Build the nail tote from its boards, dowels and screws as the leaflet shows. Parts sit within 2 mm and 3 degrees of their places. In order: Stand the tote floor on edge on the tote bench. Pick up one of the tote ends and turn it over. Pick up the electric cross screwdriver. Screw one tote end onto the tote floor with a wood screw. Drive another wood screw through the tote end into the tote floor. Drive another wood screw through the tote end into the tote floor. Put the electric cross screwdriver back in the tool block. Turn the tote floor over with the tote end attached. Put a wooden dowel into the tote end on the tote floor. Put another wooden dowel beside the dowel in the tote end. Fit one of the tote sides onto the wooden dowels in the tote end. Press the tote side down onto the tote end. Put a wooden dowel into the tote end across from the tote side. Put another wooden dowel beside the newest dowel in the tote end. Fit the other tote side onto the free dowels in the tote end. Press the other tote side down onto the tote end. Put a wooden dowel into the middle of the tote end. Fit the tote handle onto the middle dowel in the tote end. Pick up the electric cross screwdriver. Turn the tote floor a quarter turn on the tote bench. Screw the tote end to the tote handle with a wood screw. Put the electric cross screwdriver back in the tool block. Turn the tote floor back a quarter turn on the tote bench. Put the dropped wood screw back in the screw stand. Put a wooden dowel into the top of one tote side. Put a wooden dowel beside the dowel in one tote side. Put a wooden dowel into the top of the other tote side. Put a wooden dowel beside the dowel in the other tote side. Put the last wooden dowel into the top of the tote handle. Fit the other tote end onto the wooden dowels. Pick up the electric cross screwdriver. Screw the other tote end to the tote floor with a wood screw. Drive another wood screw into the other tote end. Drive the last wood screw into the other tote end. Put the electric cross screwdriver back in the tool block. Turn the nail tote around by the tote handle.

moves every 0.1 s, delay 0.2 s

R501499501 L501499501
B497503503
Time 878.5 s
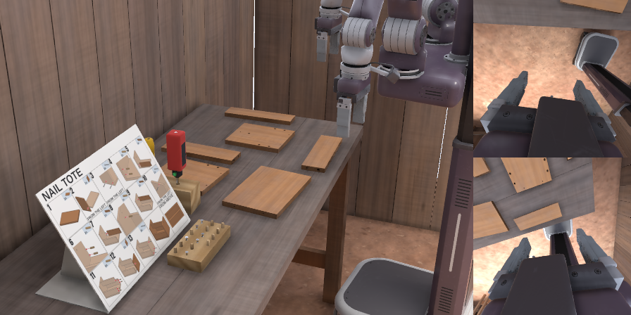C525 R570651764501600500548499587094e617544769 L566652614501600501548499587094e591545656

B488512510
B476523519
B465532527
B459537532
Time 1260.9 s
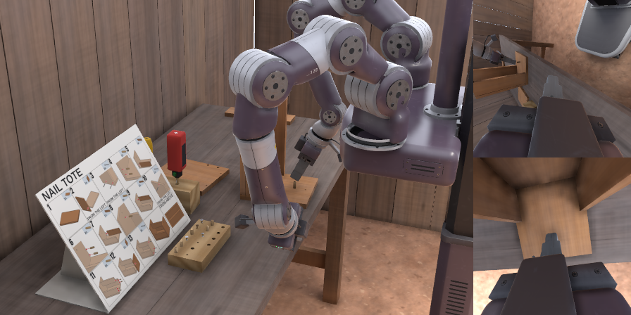C525 R539715673460591512529500596000e543598678 L532696564529566569477575438000e508589519

R501505500
R501507500
R501507500
R501507501
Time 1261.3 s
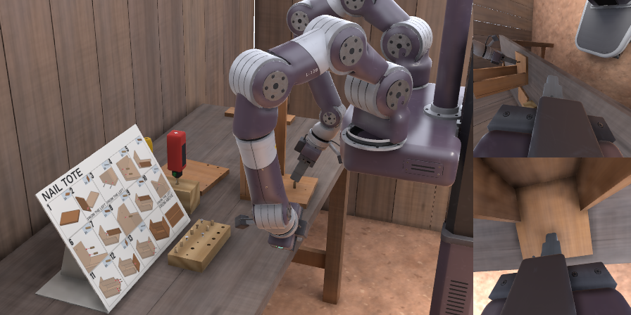C525 R539717673460591512529500596000e543600678 L532696564528566569477575438000e508589519

R501507500
R501509500
hold
hold
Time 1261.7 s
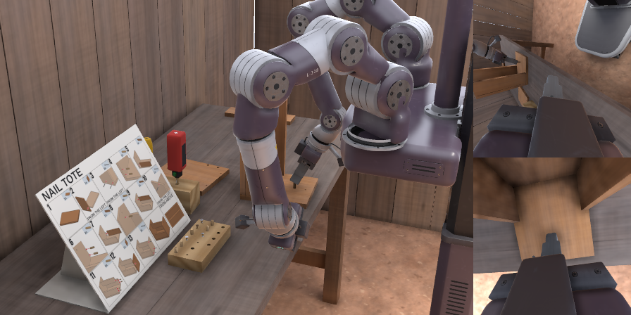C525 R539719673459590512529500596000e543601679 L532696563528566570477575438000e508589519

R501503500499500499510 L501499500
R502497501 L501499498
R503485504500501499500 L501498497
R507472508500503498509 L502498497
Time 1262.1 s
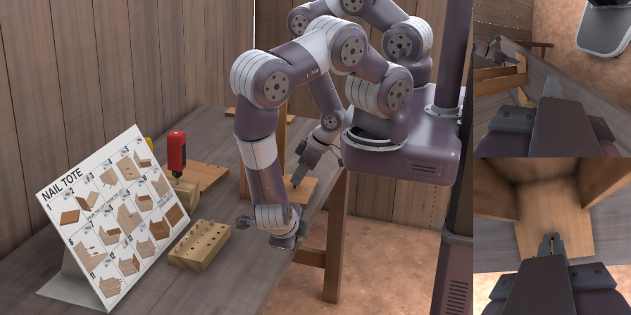C525 R539719673459591512529500596010e543601679 L532696563528566569477575438000e509589518

R515466517500508496500 L503499496
R522465528499512494511 L504499496
R524467540500515492500 L504498494
R524470547500516492513 L504498493
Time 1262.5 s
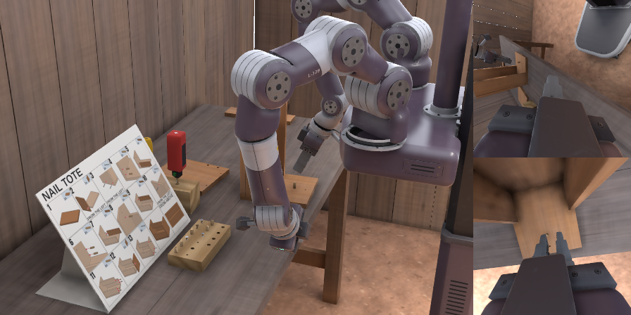C525 R544706680465593515538499592030e549586684 L533696561528566570477575438000e510589516

R518471551500516493500 L504498491
R511472553500514494515 L505499490
R499473552500511495500 L504499490
R488475550499508496517 L504498490
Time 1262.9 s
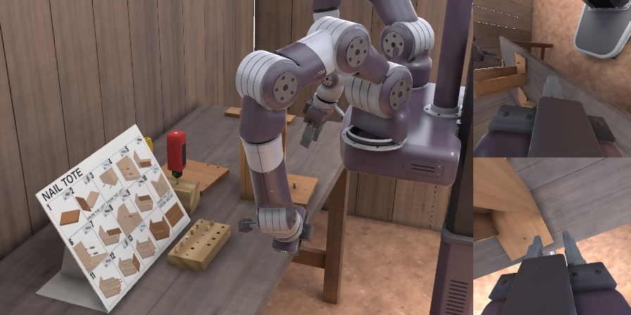C525 R550694701478595521557495582058e561570691 L534695558528566570477575438000e512588513

R476479545496504496500 L504498490
R467483539494500495514 L504499490
R462487527494497495500 L504499492
R461490517495495495500 L503499492
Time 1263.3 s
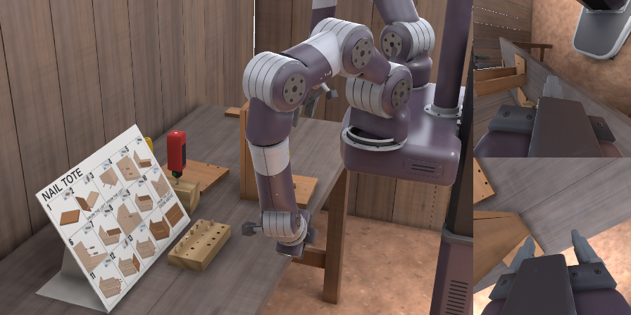C525 R541686719486597517561495579089e563563693 L536695554528566570477575438000e515588509

R459491509494494495505 L503498492
R451491503494492495500 L504498491
R446491495494490495500 L504499491
R444491489495489495500 L503499493
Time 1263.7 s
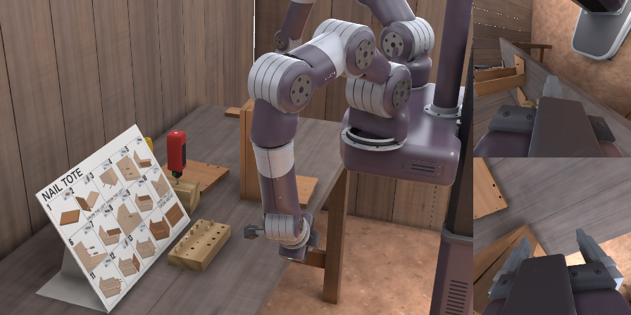C525 R522682724493599508554497584094e554567692 L537694550528566570477575438000e517587506

R446490485496489496500 L503499496
R449490484497490497500 L503499497
R458492485498492498500 L502499497
R471494489498494499500 L502499496
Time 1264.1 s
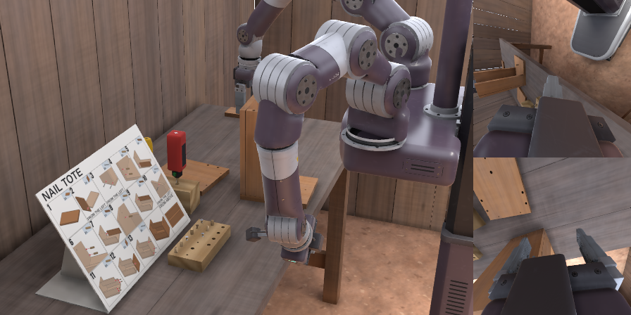C525 R499678718499600501540499592094e543575687 L537694548528566570477575438000e519587504

R483496493499496500500 L502499497
hold
hold
hold
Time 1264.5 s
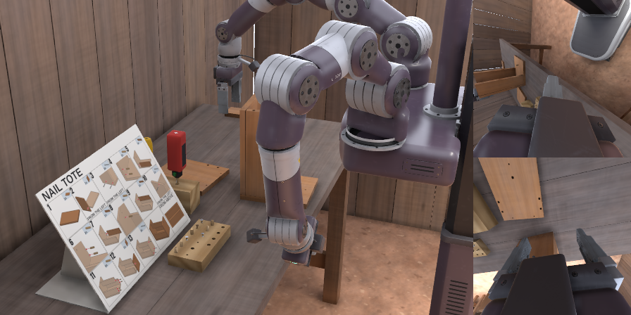C525 R490677714501600500534500594094e538579684 L538694547528566570477575438000e519587504

hold
L501499500
hold
R501499500 B500497500
B501489500
B503480500
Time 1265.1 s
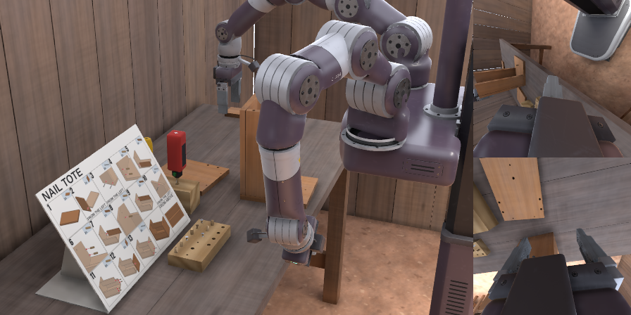C525 R490677714501600500534500594094e538579685 L538694547528566570477575438000e519587504

B504471500
B505462500
B505454499
B506447499
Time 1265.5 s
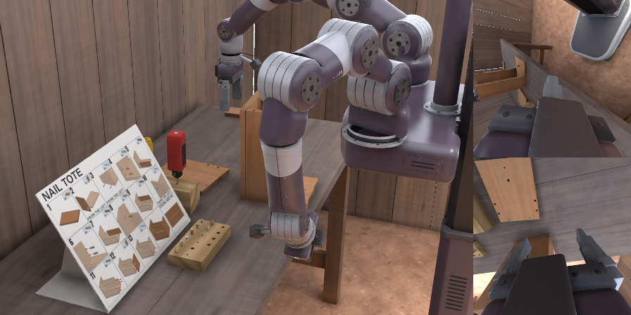C525 R492677723501600500534500594094e541579696 L540694556528566570477575438000e522586515

B507441500
B509436500
B509433500
B509430499
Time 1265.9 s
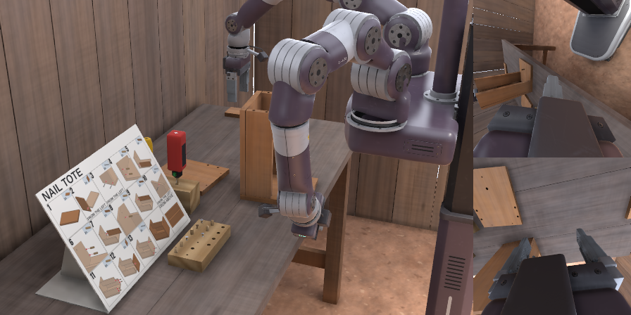C525 R498676746500600500535500594094e547579719 L546694578528566570477575438000e528586539

B509427499
B509428499
B509429500
B508432500
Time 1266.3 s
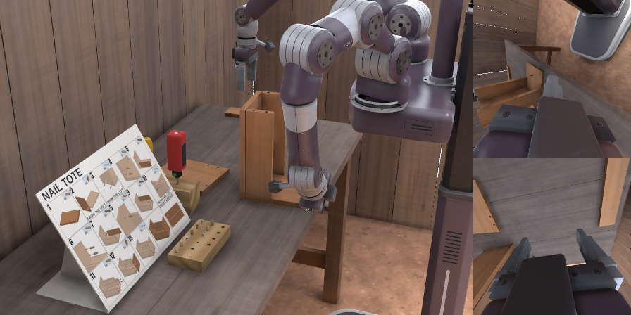C525 R506677775501600500535500594094e554579749 L552694608529566570477575438000e535587568

B508434500
B507439499
B507445499
B506452500
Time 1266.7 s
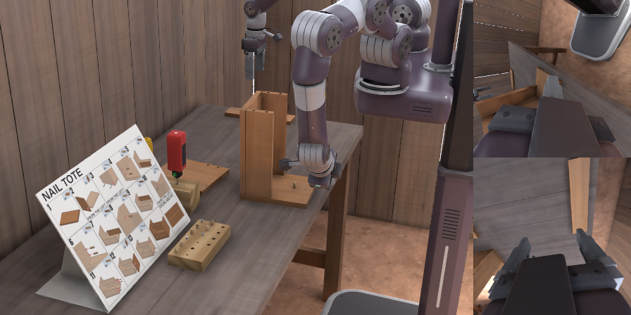C525 R513677803500600500535500594094e561579776 L560694636529566569477575438000e542587595

B505459500
B504467500
B503477500
B502486500
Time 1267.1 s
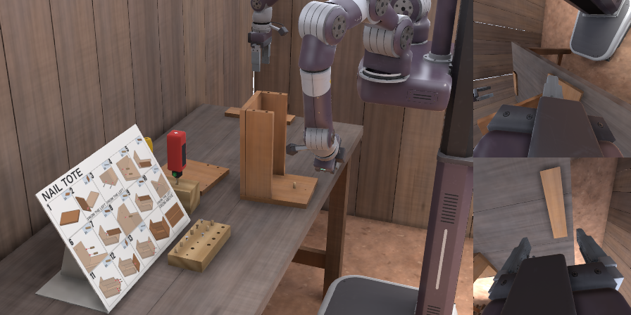C525 R518677823500600500535500594094e566579793 L564694655529566569477575438000e546587613

hold
hold
hold
hold
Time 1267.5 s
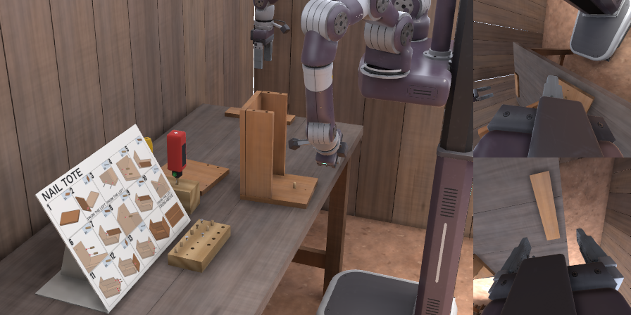C525 R519677827500600500535500594094e567579797 L566694660529566569477575438000e547587616

hold
hold
R501502501 L501501501
R501507500e500509500 L501507500e500508500
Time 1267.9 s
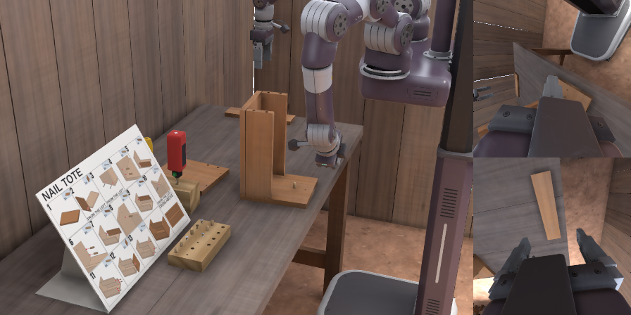C525 R519677827501600500535500594094e567579797 L565694659529566569477575438000e547587616

R501515499e500517500 L501515500e500516500
R501522500e500523500 L501522500e500523500
R501526500e499526501 L501527500e499528499
R501526500e499525501 L501526500e499527500
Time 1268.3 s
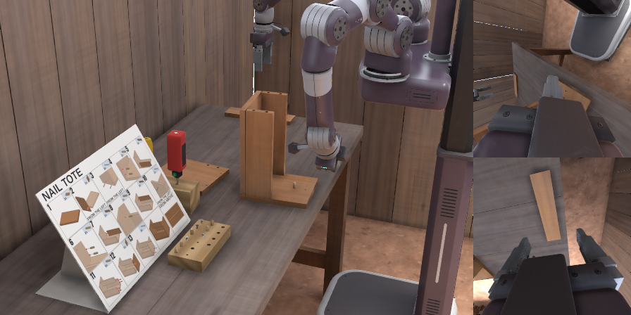C525 R519681827501600500535500594094e567585797 L565699659529566570477575438000e547593616

R502522500e499523500 L501522500e500523500
R501520500e500522500 L501520500e500520501
R502521500e500523500 L501521500e500522500
R501522500e500523500 L501522500e499523500
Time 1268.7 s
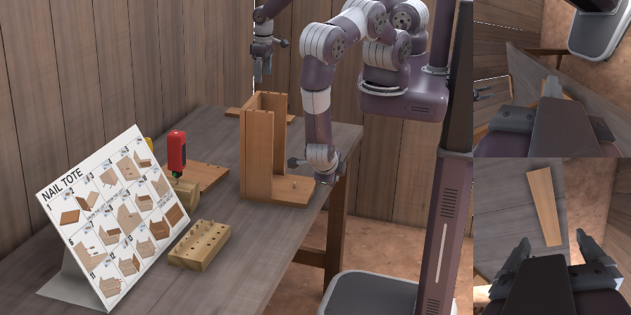C525 R519692827501600500535500594094e566595797 L565709659529566570477575438000e547603616

R501520501e500522500 L501520501e499521500
R501516500e501519500 L501516500e500516501
R501508500e501511499 L501508500e501508502
hold
